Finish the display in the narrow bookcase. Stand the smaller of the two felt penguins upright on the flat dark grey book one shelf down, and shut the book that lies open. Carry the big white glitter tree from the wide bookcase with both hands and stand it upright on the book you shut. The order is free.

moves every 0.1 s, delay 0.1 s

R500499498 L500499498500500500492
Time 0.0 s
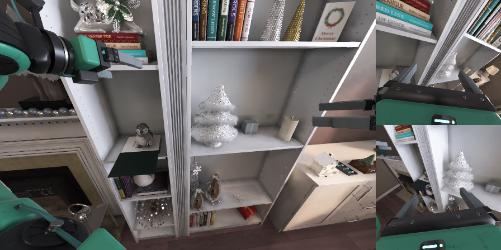C530 R580535325436535568572499569110e632602257 L455513348540529587591474467110e357550301

L499502500
L498506502500500501500
L495514508500500502500
L492524514499500502500
L490532520499499503500e531568553
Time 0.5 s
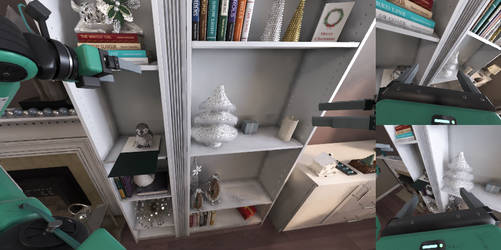C530 R579535325436535568572499569110e632602257 L454517351540529587591475467102e358556307

R501500500 L487538525499499504500e536573542
L485541525499499505500
L484542523499499505500
L485541523499499504500e517558491
L485541524499498504500e510551481
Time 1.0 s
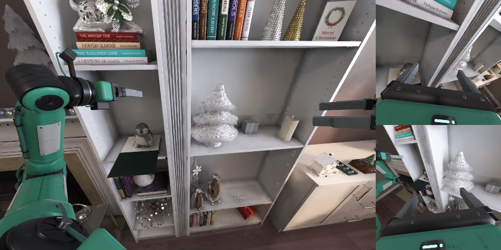C530 R580535324436535568572499569110e632601256 L447538364538534586593481467102e376594325

L484541525499498505500
L485541525499499505500
L486541526498498505500
L486541526497497505500
L487540526497494505500e506524481
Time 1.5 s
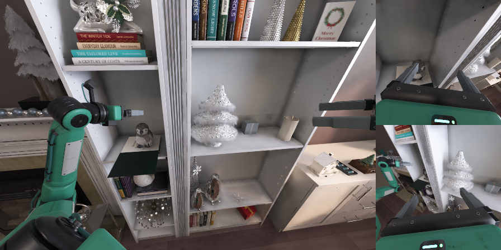C530 R580535325436535568572499569110e632602256 L439560378532539586595488470102e383620315

L488540527496491505500e504516486
L490540529494488505500e500507491
L491540530493486506500e497499497
L492536527494486506500e497496501
L493532523494488505500e499496504
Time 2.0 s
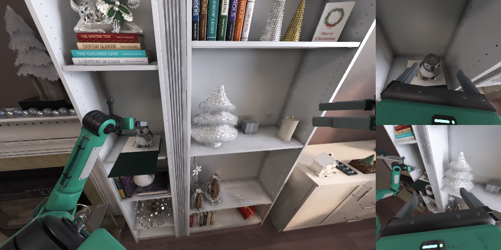C530 R580535325436535568572499569110e632602257 L433582395511550586599495490102e384627308

L494524517495491504500
L496516511497494503500
L498507505499496501500
hold
hold
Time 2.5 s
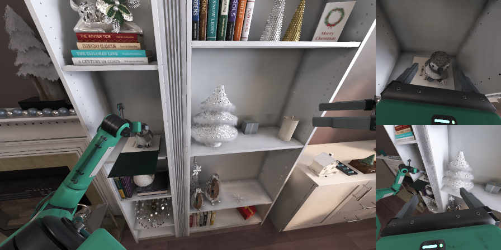C530 R580535324436535568572499569110e632602256 L430592402498555583600500503102e383626309

hold
L500499498
L500500500
L501503504
L502507509
L502513517
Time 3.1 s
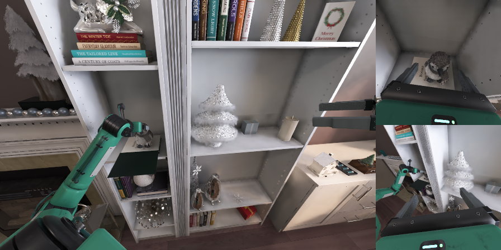C530 R580535325436535568572499569110e632602257 L430594404498555583600500503102e383626309

L502518524e507504505
L501519526e509505506
L500517524e508503506
L500512519e506501505
L500509514500500500460e505501505
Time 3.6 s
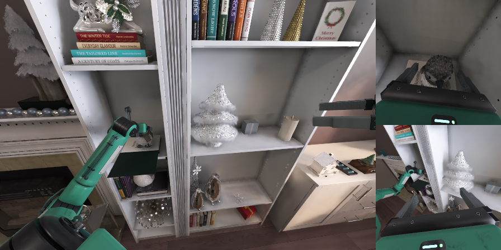C530 R580535325436535568572499569110e632601256 L431603416498556583600500503102e386627311

L500505508500500500460e504501504
L501502504500500500460
L501500500
hold
hold
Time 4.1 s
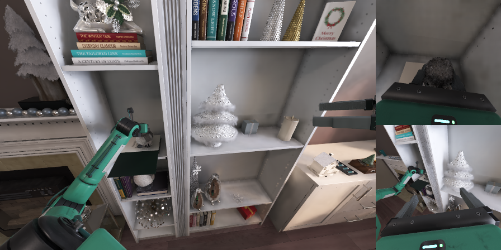C530 R580535324436535568572499569110e632601257 L431605420498556583600500503056e388627312

hold
L500499499
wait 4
R500499498
L500498497
hold
hold
L501498498
L501496496
L502492493
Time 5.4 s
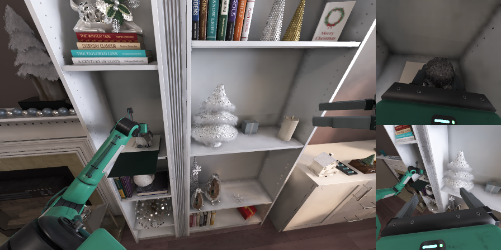C530 R579535324436535568572499569110e632601257 L431605420498556583600500503055e387627312

L504488487501502500500
L508485480501503500500
L516485472500506500500e498500497
L524487466500510500500e499502495
L532490460500513500500e498504493
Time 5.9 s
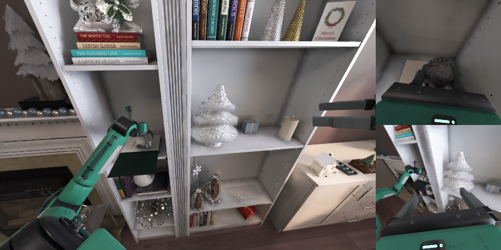C530 R579535324436535568572499569110e632601256 L435600412502555583600500498055e386627311

L536492457500515500500e498504492
L538494456500516500500e499504493
L538494456500516500500e500504495
L539496457500515500500e502503499
L541497459500514500500e504503503
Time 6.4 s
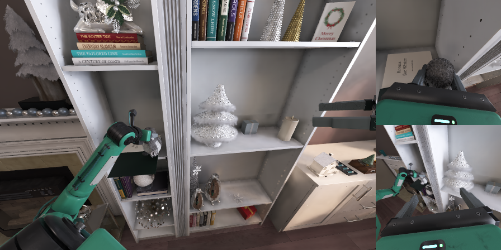C530 R579535325436535568572499569110e632602257 L453596391523555580596500472055e385629307

L544502467500511500500e510504509
L545508474500508500500e516505513
L542518482500503500500e521511510
L537526488500498500500e524517504
L526535492500494500500e522522493
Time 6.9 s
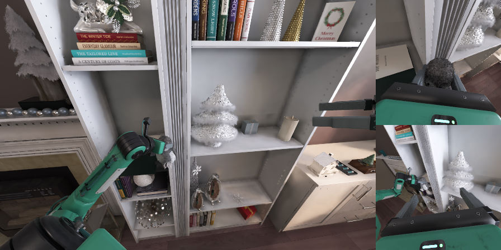C530 R580535325436535568572499569110e632601257 L475600375536555575590501457055e391632310

L516543494500491500500e517525481
L507550495500488500500e513527471
L502553496500487500500e512526466
L500554496500487500500e512524465
L501554496500486500500e514523466
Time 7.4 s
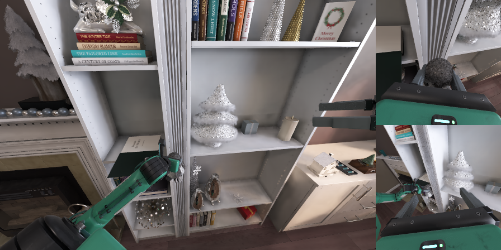C530 R579535324436535568572499569110e632602257 L483624373522555580596500473055e399645299

L500554496500486500500e516520468
L499553496500487500500e516518469
L495552497500488500500e510513470
L489550497501490500500e503508472
L481549497500494500500e492502474
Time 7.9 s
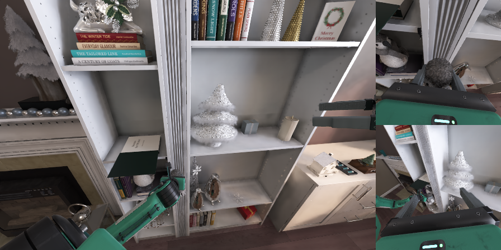C530 R579535325436535568572499569110e631601257 L482653372502555583600500497055e406654282

L475547497500497500500
L469542501
L465537504500501500500
L460531511500503500500
L459526515500505500500
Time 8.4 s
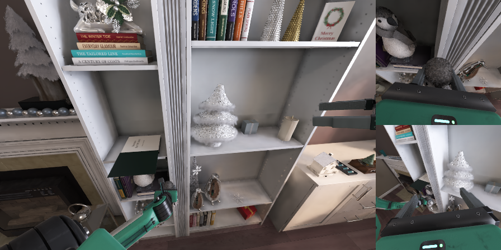C530 R580535325436535568572499569110e631601257 L469676372498555584600500503055e396651270

L461520516500506500500
L466515515500506500500e475480505
L476510511500504500500e485486504
L485506506500502500500e491491503
L493501503500501500500e496496503
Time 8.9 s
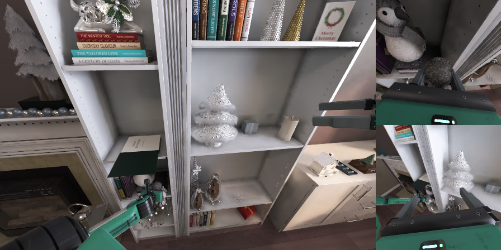C530 R580535325436535568572499569110e632601257 L451687380506555583600500493055e382640271

hold
hold
hold
L501499503
L501500509
L502500519
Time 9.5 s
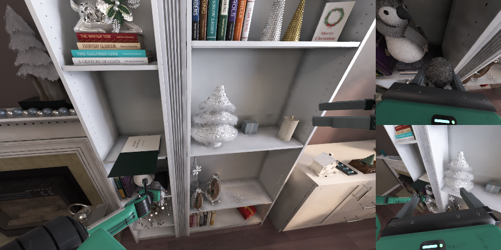C530 R580535325436535568572499569110e632601257 L449688382506555583600500492055e380639272

L502501526
L502501531
L502501532
L503500533
L503501532e516504525
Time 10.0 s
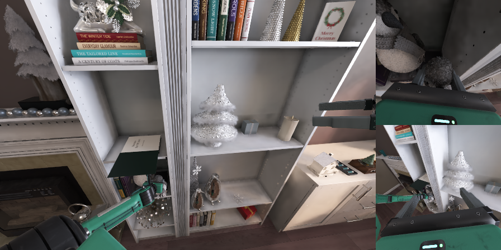C530 R580535325436535568572499569110e632601257 L450689396506555583600500493055e384640283

L502502529
L502502525
L502503520
L502504515
L501505510
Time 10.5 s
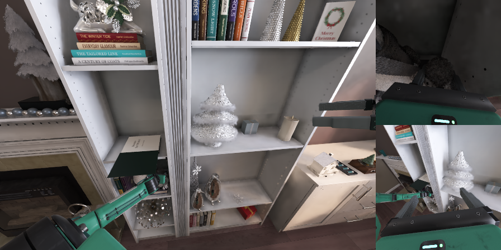C530 R579535325436535568572499569110e632601257 L451691411506555583600500492055e391641294

L500505505
L500503502
L500502500
hold
hold
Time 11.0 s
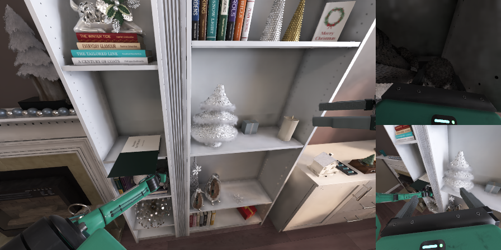C530 R579535324436535568572499569110e632601257 L451694414506555583600500492055e393642296

hold
L500499498500499500520
hold
L500499499500500500500
hold
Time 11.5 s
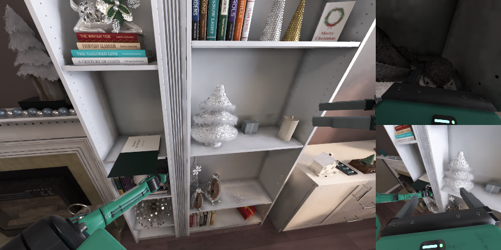C530 R579535325436535568572499569110e632601257 L451694414506555583600500493075e394643296

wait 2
L500499496
L500498492
L499497486
L498495480
L498495472e490501482
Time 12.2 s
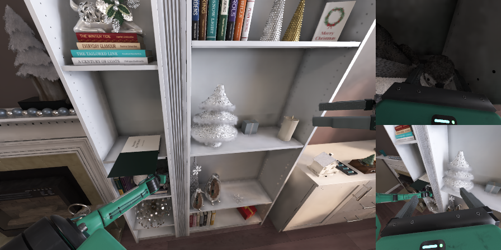C530 R579535324436535568572499569110e632601256 L451694411506555583600500493075e392642294

L498494467e489501477
L497493463e487498474
L495491460501501501500e485495472
L492489460502502502485e482492471
L488486462504504504500e479488471
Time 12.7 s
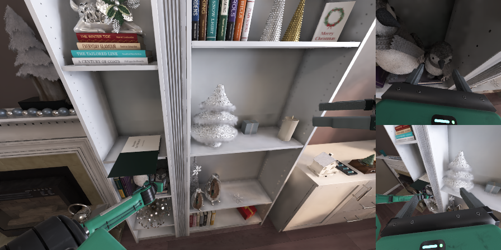C530 R579535325436535568572499569110e632602257 L450691394506555583600501492075e385641281

L483483467506506506500
L479479470509509508500
L477477473510511510500
L475476473511511511500
L474476474511511511500
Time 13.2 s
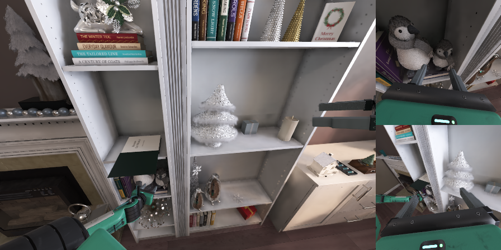C530 R580535325436535568572499569110e632602257 L440682377511546588597514480060e371630266

L474476473511511511500e485478458
L475476473511511511500
L476476474512511511500
L479476474511510512485
L483476474511508513500
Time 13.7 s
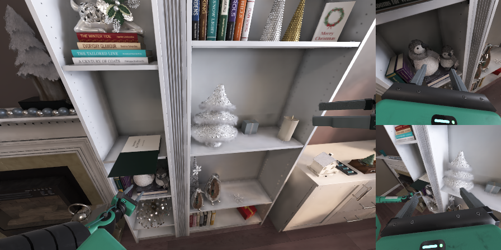C530 R580535325436535568572499569110e632601257 L427669364523531592586538466060e364618243

L488476475510507513500
L492476476510505514500
L496476478510505515500e537514450
L498477479510504515500e562531444
L498477479510504514500e581541447
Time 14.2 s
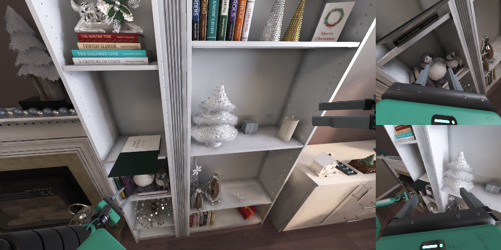C530 R580535325436535568572499569110e632601257 L422656351528521594568564465045e375618216

L499477479509504515500e577534459
L499476482509504515500e552517474
L499476487509503516500
L499476494509502516500
L500477500508500517500e506503499
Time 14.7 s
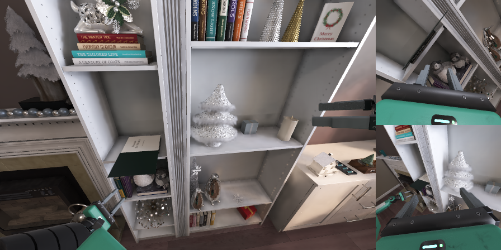C530 R580535325436535568572499569110e631602257 L420644342529513595544586474045e405630198

L502477505507499517500e507508504
L502476507507499517500e509512507
L502477507507499517500e507512508
L501480506506499515500
L501483505505499512500
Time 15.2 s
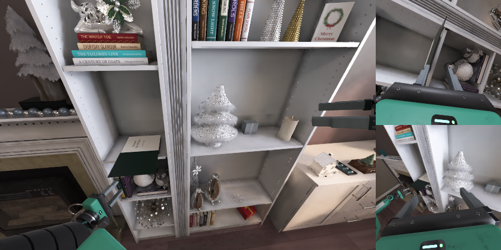C530 R580535325436535568572499569110e631602257 L422632344525510596515598486045e409634199

L500488503503500508500
L501493501502500505500
hold
hold
L499499499
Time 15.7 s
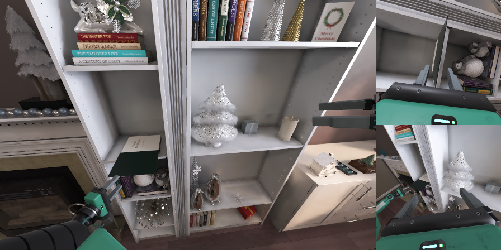C530 R580535325436535568572499569110e632601257 L422627346523508597501600492045e411637201

hold
L499500501
L499500505
L498500513
L497500523
L497498529499501500500
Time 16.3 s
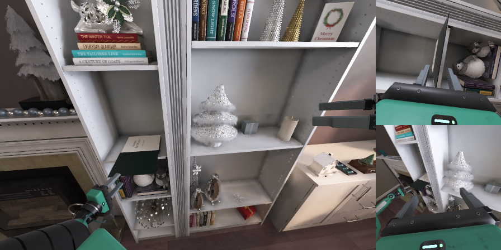C530 R580535325436535568572499569110e632601258 L422627350523508597501600492045e411640205

L497493529497501500500
L498485524494500499500
L498473517491500499500
L499465512488500499500
L498463512485500498500
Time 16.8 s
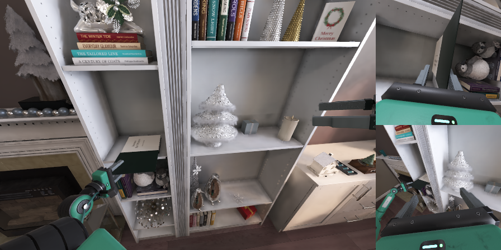C530 R580535325436535568572499569110e632601257 L421619363525518595502598481045e411652226

L497464515483500498500
L497467519482500498500
L497470523481500498500
L497474526481500498500
L497478528481500499500
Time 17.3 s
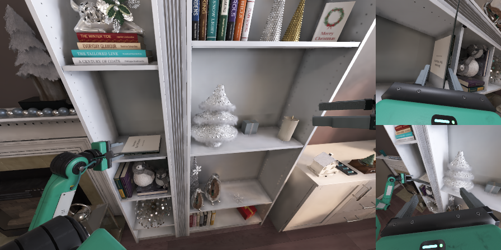C530 R580535325436535568572499569110e632601257 L420602373526546585505587451045e389647263

L497481530482499499500
L497485532482498500500
L497489533482497501500
L497493534482497502500
L497498533482497502500
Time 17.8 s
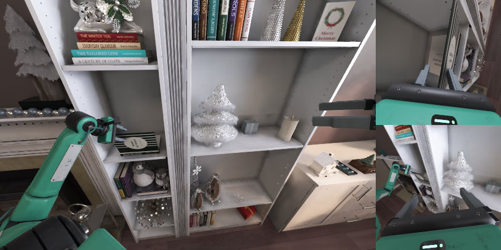C530 R580535325436535568572499569110e632601257 L418595391524572565508565425045e372622295

L497502532482497502505e489444535
L498506530482498503500
L499509526484498503520
L498509519488499503500
L499509514492499502500e499462513
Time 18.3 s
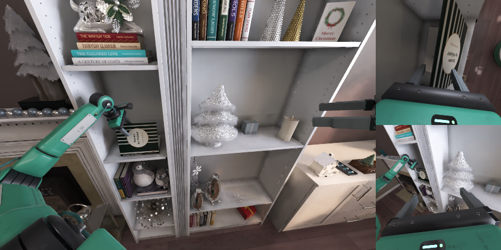C530 R580535324436535568572499569110e632602256 L417598407517590539509538408065e365591312

L498509512493499501500e505480514
L499511511493499501519
L499518514491499503500
L501524518489500504520
L503528518488500505500
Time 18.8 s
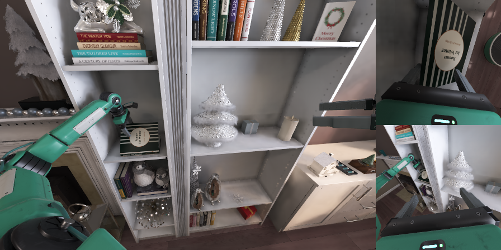C530 R580535324436535568572499569110e632601257 L415603415513595527511526404085e369582321

L503527514489500505505
L503525509491500505500
L502522507493500504500
L501519506495500503500
L500517505496500503500
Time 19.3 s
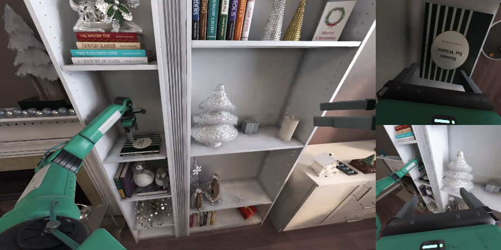C530 R580535324436535568572499569110e632601256 L415618423505600507510507401110e383591333

L500514504498500503500
L501510504499500502500
L500505504
L500502503
L500501502
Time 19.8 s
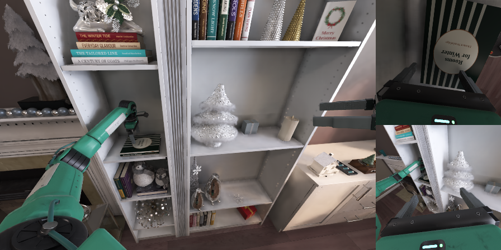C530 R579535324436535568572499569110e632601256 L414625426501600504510503401110e388593337

L500500501
hold
L500499499
hold
hold
R500501501501500499480 L501494496500500500480
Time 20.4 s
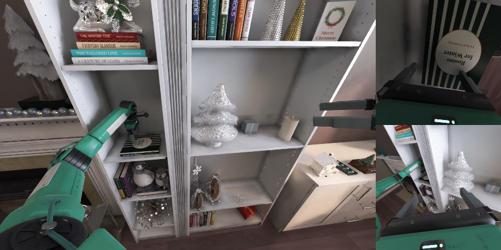C530 R579535324436535568572499569110e632601256 L414625427501600504510504401110e389593337

R500503505503501498472 L502488492
R500506510505501495500 L503479487
R500508515507502493500 L505472482501499499500e488488494
R499511521509502491500 L511467477503497497500e482484490
R499513524510502490500 L518464473505494495500e478480487
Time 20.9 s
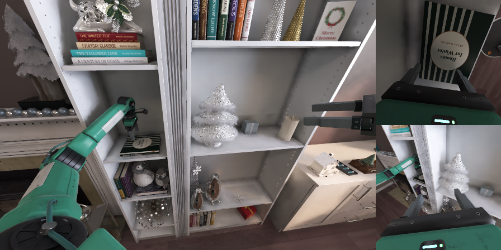C530 R579538329439534571573490567082e631603256 L415618422502600504511504401090e386590335

R499513525510502490500 L526464472508492493500e477482484
R500513526511503490500 L531464471510490491500
R500513525511503490500 L535465470510489490500
R500513525511502490500 L536464470511488489500
R500512525510502490500 L537464471511488489500
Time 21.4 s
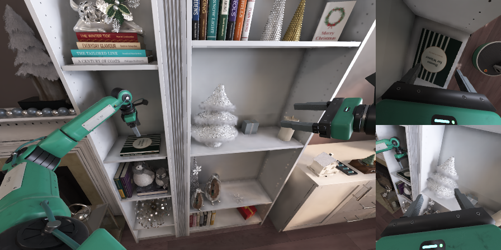C530 R578546345449530581571462559082e627608258 L431598407513597522529517406090e373581326

R500512525510503490500 L537465471511489489500
R501512524511503490500 L538465472512489489500
R501512524511502489500 L539465473512489489500
R502512524511501489500e490510503 L540465474513489489500
R503512524510500490500 L541466475513490489500
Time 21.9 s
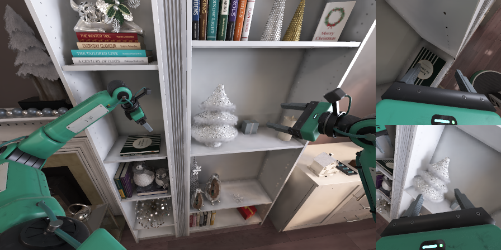C530 R578552359457523587563438547082e624613258 L451580393524586546552529420090e368575322

R503511523510499490500 L542466476513490489500
R504510522510498490500 L542467477513490489500
R504510523511498490500 L542466478513490490500
R504510522511497490500 L542466480512490490500e546506538
R505510522510497490500 L544467486512490490500e548495537
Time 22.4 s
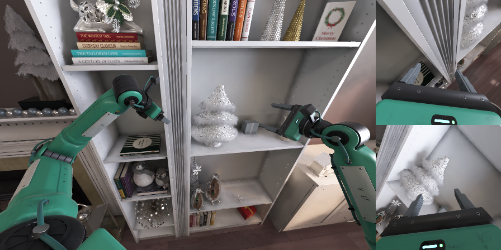C530 R580559373458514590548420535082e621616259 L472563382527567569572534439090e382582334

R505510522510497490500 L545468492512490490500e547482533
R504510522510497490500 L546468500511490491500e544474530
R504509521510496490500 L546468506510491491500e543468525
R505509522510495490500 L547469508510491491500e542464521
R505509523509494490500 L548469508510491491500e540461517
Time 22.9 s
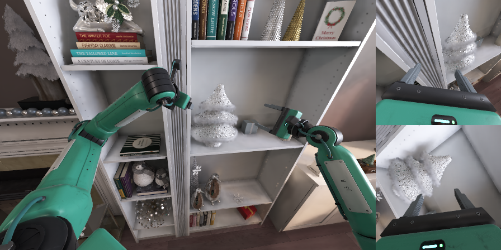C530 R581564384454507589532408523082e618616262 L493548381523549584585531458090e405572351

R505511523509493490500 L547469510511491491500e541458512
R505509522509493490500 L546468512511491491500e539456508
R505512522509493490500 L543470516510490491500e537454503
R504509522509493490500 L540468521509490491500e536453499
R504510520508494491500 L537469526509490491500e535455495
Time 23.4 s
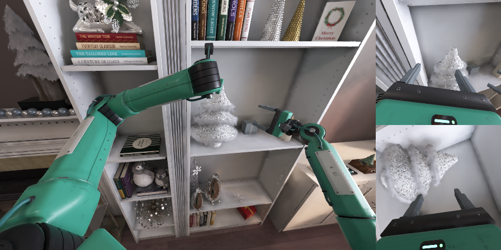C530 R584571398443501582511401509082e612612269 L520531389512527595596521482090e426548357

R503507517507495492500 L535470529509490491500e536457492
R502505511505496495500 L534470531508490491500e539459489
R501502506503498497500 L533470531508490492500e542461486
L530472528508491493500e542466485
L526477523506493494500e539472485
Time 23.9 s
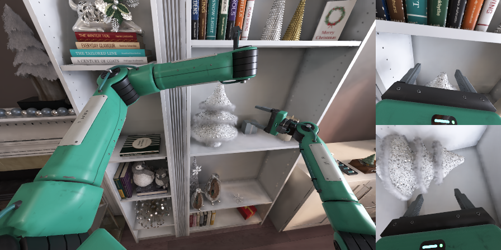C530 R585574406437500577501400500082e606607276 L538515406496511599600507504090e446525351

L518484516504495495500e531481487
R499499498 L511490510503497496500e522491492
L504496505501499498500e512500498
hold
hold
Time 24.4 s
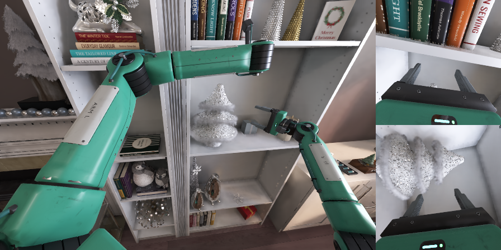C530 R585574406437500578500400500082e606607277 L545508413489505599599500511090e459515346

hold
hold
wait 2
R500498497
hold
hold
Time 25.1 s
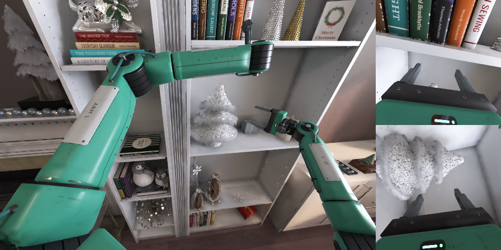C530 R585574405437500578500400500082e606607276 L545509413489506599599500511090e459515346

L500499498
hold
L500500498
R499503498e498501503 L499504498e504507501
R499510498e498508503 L499510498e504514501
R500518499e498515503 L499517499e504520501
R500522499e498519503 L500522499e504524501
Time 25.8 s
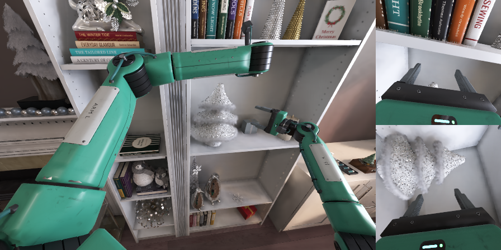C530 R585574405437500577500400500082e606608276 L545509413489506599599500511090e459516346

R500525499e497521502 L500525499e503525502
R499523498e497520502 L499523498e503524501
R499520498e498518503 L498520498e503523501
R499518498e499518503 L499518498e504523500
R500519498e499518503 L499519499e504523500
